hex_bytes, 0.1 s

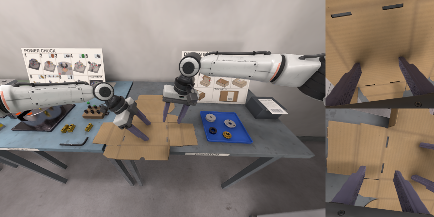R 42 384 336, -17 99 0, -99 -17 0, 60. L -78 436 313, 50 86 -1, 1 0 100, 80. Base. Head -5 43. Camera 455, 0 68 73, 100 0 0

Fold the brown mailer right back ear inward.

7447A18898327F97FB88180080080080080080060A800800800800800
